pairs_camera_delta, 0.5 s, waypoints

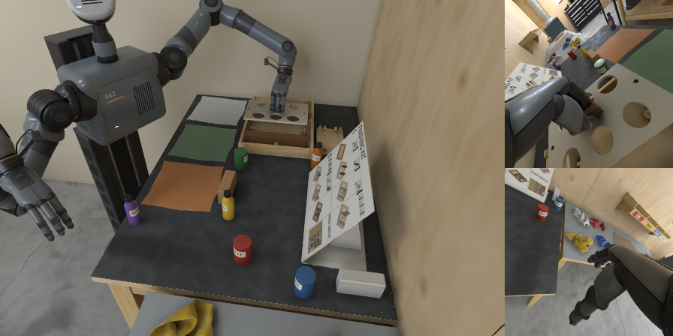R -489 116 807, -1 77 64, 78 40 -47, 96, tips 17 -13 122, 29 106 123, 6 107 125, -18 107 121. L 101 -259 1406, -3 77 64, 23 -62 75, 8, tips 17 -33 123, 25 -58 125, 6 -57 124, -13 -56 121. Base. Camera 1679, 1 -77 -64

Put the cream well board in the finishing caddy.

R: position x=+0 y=+0 z=+0 | L: position x=+15 y=+11 z=+45 rotation rx=+0.3 ry=+0.1 rz=-0.1 grip=-8 thumb thumb_x=+2 thumb_y=-28 thumb_z=-11 index index_x=-1 index_y=+17 index_z=-7 middle middle_x=+0 middle_y=+9 middle_z=-4 ring ring_x=+0 ring_y=+3 ring_z=-1 | base forward=+0 left=+0 turn_left=+0.0
